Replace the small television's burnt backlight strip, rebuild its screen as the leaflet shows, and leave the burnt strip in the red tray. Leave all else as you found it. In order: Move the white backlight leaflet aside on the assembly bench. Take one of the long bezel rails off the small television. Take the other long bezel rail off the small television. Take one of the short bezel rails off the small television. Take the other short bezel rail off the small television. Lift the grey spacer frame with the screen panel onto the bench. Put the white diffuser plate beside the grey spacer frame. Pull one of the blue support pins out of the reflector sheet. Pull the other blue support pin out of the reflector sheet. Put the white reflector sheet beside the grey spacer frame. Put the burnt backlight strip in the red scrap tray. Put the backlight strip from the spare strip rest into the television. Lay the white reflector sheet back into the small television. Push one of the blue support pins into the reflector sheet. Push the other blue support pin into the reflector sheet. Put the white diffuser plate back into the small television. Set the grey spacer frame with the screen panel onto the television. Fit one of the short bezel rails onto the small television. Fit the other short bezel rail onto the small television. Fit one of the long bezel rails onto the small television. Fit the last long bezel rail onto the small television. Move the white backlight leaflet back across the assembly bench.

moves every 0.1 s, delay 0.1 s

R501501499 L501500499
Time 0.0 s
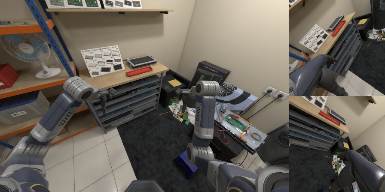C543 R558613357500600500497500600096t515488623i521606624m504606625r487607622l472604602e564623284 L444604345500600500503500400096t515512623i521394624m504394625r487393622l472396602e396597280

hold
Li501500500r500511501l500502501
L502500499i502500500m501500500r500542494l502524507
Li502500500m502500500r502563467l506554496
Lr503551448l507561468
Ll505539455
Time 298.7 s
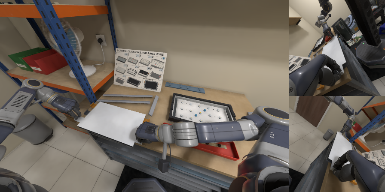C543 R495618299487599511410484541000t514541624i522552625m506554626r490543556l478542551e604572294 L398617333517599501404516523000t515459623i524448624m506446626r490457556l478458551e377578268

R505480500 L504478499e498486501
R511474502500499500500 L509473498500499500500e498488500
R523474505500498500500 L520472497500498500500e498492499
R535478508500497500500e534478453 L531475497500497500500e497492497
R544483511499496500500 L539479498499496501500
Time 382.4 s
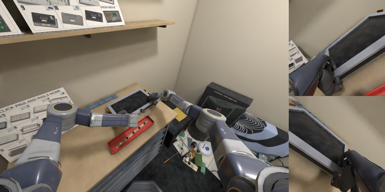C542 R515658402489598514437482576011t517529606i517566608m506545563r490543556l478542551e570593310 L460658356489598515563519424012t515472605i517435608m506455562r490457556l478458551e417580309

R505505501 L502504502
R505502500 L502501501
R505501500 L502500501
R505500500 L502499500
L502500500
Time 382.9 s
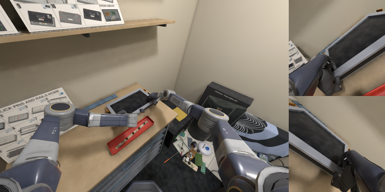C543 R515657400490599513437484576011t517529607i517565608m506545563r490543556l478542551e572591308 L460657354489599513562517424012t515472606i517435609m506455562r490457556l478458551e415579306

R505501500t502517492i504482491 L502502500t504483492i504518490
R505502500t500506498i501493498 Lt501494498i501507497
Rt499499500i499501500 Lt499501500i499499500
Rt497497500i496502500 Lt497502500i496497500
Rt499495501i499504500 Lt499504500i498496500
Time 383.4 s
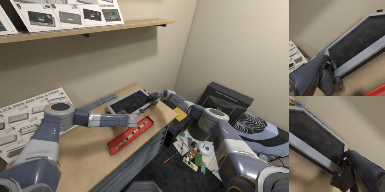C543 R515657400490599513437484576012t518529607i518566609m506545563r490543556l478542551e572591308 L460657354489598514562517424013t515472606i518435609m506455562r490457556l478458551e414579306

Rt499495500i499504500 Lt500505500i499495500
Rt499495500i498506499m500499505r500498504l500498504 Lt501504500i499494499m500501505r500500503l500501501
Rt499497499m500499506r500499503l500499503 Lt502502500m500502507r500501504l500502505
Ri500502499m500500506r500498507l501498506 Li500498499m500501508r500502507l500501504
Rm500500506r500500504 Lm500500506r500501504l500501503
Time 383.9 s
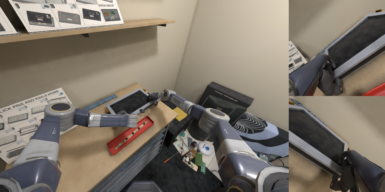C543 R515658399490599513437484576021t516522607i516573608m506544568r490542559l478540554e572591307 L460658354489598514562517424021t516478606i517428608m506456568r490458559l478460554e414579305

R500500499i500499500m500500505r500500504l500500503 L500500500m500500505r500499503l500500502
R500496499i500499500m500500504r500500502l500500502 L500497500r500500502e501494502
R499491498r500500502 L500492499l501500502
R500481495e511485502 L500485498r500500502
R500471490t500496500i500504500r500499501l501500501e519478501 L500480498r500500502l500500502
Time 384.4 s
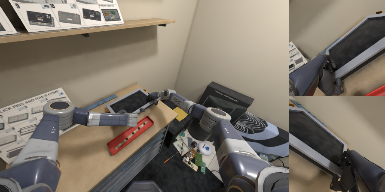C543 R515655399490599513437484576021t516522606i517572608m506544574r490541564l478539558e573590307 L460655354489598514562518424021t516478607i517428608m506457574r490459564l478460557e414577306

R501463483t499489507i499512509r500499501e525473498 L500477499r500501501l500500502
R501459476t499486514i499514516e528469496 L500477499r500501501
R501457474t499487515i499510513r500500501e527466494 L500478499
R501460474i499504506 L500481499
R500470480i500502502 L499486500
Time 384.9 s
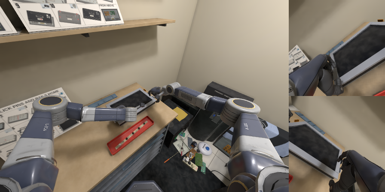C543 R516633389490599514438483576045t515506621i515587623m506544574r490540566l479539559e587574306 L460642354489598514562518424021t516478607i517428608m506456574r490460566l478460560e412571306

R500481486 L499491499
R499491493
Rt500499500
L500501499
hold
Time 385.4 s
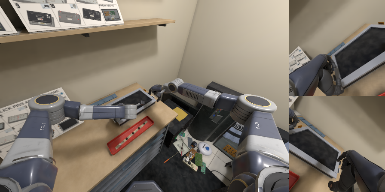C543 R516626384490599513437484576047t515505623i515589624m506544574r490541566l479539559e592568303 L460639354489598514562517424021t516478607i517428608m506456574r490460566l478460560e411569306

hold
hold
hold
R499500499
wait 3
Lt501501501i500499502m500500501
Lt501505509i500492511m499499512
Lt503517516i501480517m498486535
Lt500527515i503472513m499463546
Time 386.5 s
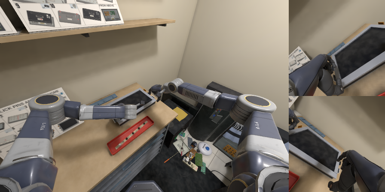C543 R516626384490599513437484576047t515504623i515589624m506544574r490541566l479539559e592568303 L460639354489598514562517424024t517479609i517425612m506457577r490460566l478460560e411569306

Lt500528508i506477505m501443537
Lt498517501i506489500m502451516
Lt498507499i504496499
Lt498502499m500490499
hold
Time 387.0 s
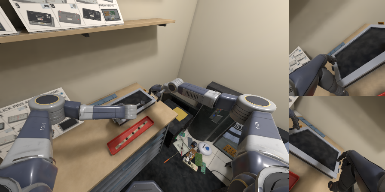C543 R516626384490599513437484576047t515504623i515589624m506544574r490541566l479539559e592568303 L460639354489598514562517424096t517511623i523395625m506397626r490460566l478460560e411569306

Lm500498500
hold
hold
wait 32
L493498499
L485494498t500490502i500508502m500504500e487490494
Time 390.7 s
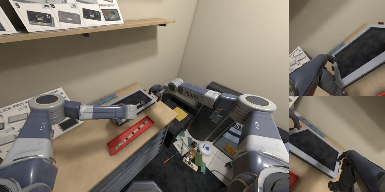C543 R516626384490599513437484576047t515504623i515589624m506544574r490541566l479539559e592568303 L460639354489598514562517424096t515512623i523394624m506394625r490460566l478460560e411569306

L472489496t500483502i500517502m500512500e478485488
L461485495500499500500t500484501i500515501e469483481
Re498502501 L455482495t499489500i500510500m500512500e464482474
L452480494t499489500i500509500m500512500e465479470
Re498498501 L451481494t500492500i500511500m500512500e467479466
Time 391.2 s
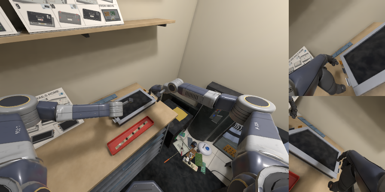C543 R516627384490599513437484576047t515504623i515589624m506544574r490541566l479539559e592569303 L441631352489598514563517424069t515493625i523412626m506408625r490460566l478460560e397562297

L452481494500499500500t500493500i500510500m500512500e468481463
L452480495i500504500m500505500e474481463
L452481495t500497500i500503500m500505500e478480462
L453480495501499501500t500497500m500503500
L453480494t500495499i500505499m500504499
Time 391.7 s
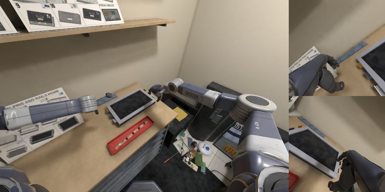C543 R516626384490599513437484576047t515504623i515589624m506544574r490541566l479539559e592568304 L415620350489598514563518425048t515485625i523423626m506421626r490460566l478460560e381550277

L452481494t500499500i500501500m500502500e483499459
L452481495e486501461
L452481495500499500500t500501500e491494465
L452480495e495490468
L453480494e498490472
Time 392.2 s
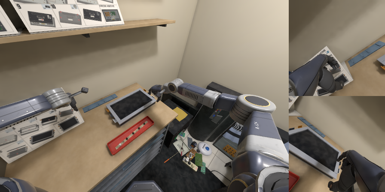C543 R516626385490599513437484576047t515504623i515589624m506544574r490541566l479539559e593568304 L388610348488598514564518426044t515483624i523424626m506424625r490460566l478460560e373547255

L453480494501499501500e499491475
L453480495e498501479
L453481495e497509482
L455484495
L458488496
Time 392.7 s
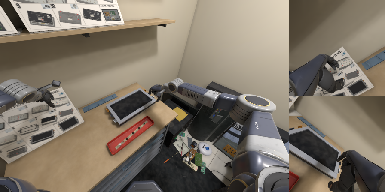C543 R516626385490599513437484576047t515504623i515589624m506544574r490541566l479539559e592568304 L362599346488598514565519426044t515483624i523424626m506424625r490460566l478460560e371546241

L462493499
L465497500e499504502
L468499501e500501503
L468499501
L468499500500499501500
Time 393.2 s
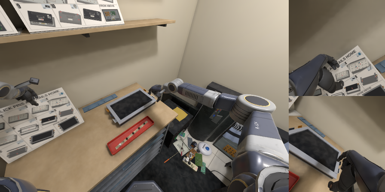C543 R516626385490599513437484576047t515504623i515589624m506544574r490541566l479539559e593568304 L342596346488598514565518426044t515483624i523424626m506424625r490460566l478460560e371548239

L468500500
L468500501
L469500501
L470500500e500504514
L472499500
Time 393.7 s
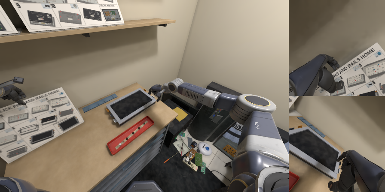C543 R516626385490599513437484576047t515504623i515589624m506544574r490541566l479539559e593568304 L324596347488598514565518426044t515483624i523424626m506424625r490460566l478460560e370553244

L479499500
L488500500
L495500499
hold
hold
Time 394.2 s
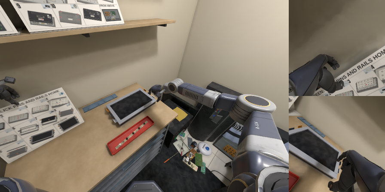C543 R516626385490599513437484576047t515504623i515589624m506544574r490541566l479539559e593568304 L315596347488598514565519427044t515483624i523424626m506424625r490460566l478460560e371555248

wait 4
L502499499
L502498499
hold
hold
hold
L501503499498500498500
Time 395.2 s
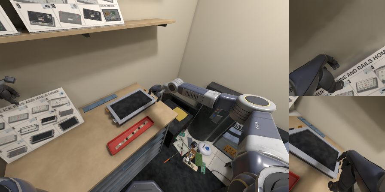C543 R516626385490599513437484576047t515504623i515589624m506544574r490541566l479539559e593568304 L315596347487598514565519427044t515483624i523424626m506424625r490460566l478460560e371555248

L501507500495500495500
L500511501491500492500
L500513501488500490500
L500514501490500491500
L501513500493500494500
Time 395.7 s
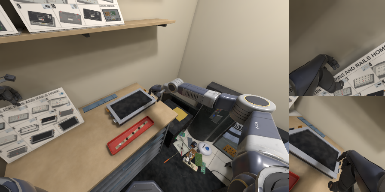C543 R516626385490599513437484576047t515504623i515589624m506544574r490541566l479539559e593568304 L315600347499600501566502425043t515483624i523424626m506425625r490460566l478460560e373556259

L501512500496500497500m500496500
R499501499 L500509500
L500505499m500495500
L500503499t500496500i500505499m500503500
Lt500495500i500506499m500505500
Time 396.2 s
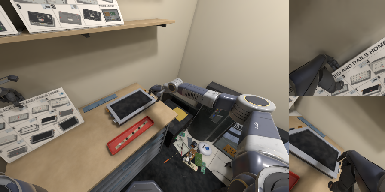C543 R515626385490599513437484576047t515504623i515589624m506544574r490541566l479539559e592568304 L315604347504600496566494425043t515482624i523424626m506426625r490460566l478460560e374557265

L500502500499500499500
Lt500496500i500504500m500505500
Lt500496500i500503500m500505500
Li500503500m500505500
Lt500496500i500503500m500505500
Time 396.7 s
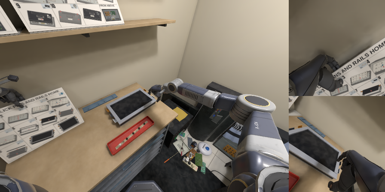C543 R516626384490599513437484576047t515504623i515589624m506544574r490541566l479539559e593568304 L316605347505600495566493426029t515476624i523431625m506433625r490460566l478460560e375557266

Lt500496500i500503500m500505500
Lt500496500i500503500m500505500
Lt500496500i500503500m500505500
Lt500496500i500503500m500505500
Lt500496500i500503500m500505500
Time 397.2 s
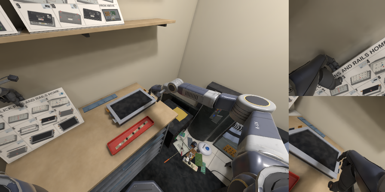C543 R516626384490599513437484576047t515504623i515589624m506544574r490541566l479539559e593568304 L316605347505600495566493426017t515471624i523436625m506441625r490460566l478460560e375557266

Lt500496500i500504500m500505500
Lt500496500m500505500
Lt500496500i500504500m500500499
Lt500496500i500504500m500499499
Lt500496500i500504500
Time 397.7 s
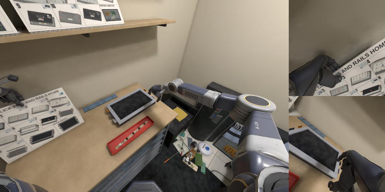C543 R516626384490599513437484576047t515504623i515589624m506544574r490541566l479539559e593568304 L316605347505600495566493426006t515465624i523441625m506447626r490460566l478460560e375557266

Lt499496500i500504500
Lt499495500i500504500
Lt500499500i500501500
Lt501488496i499505498m500506497r500500499l500500499
Lt503477490i498510495m499512494r500500497l500500497
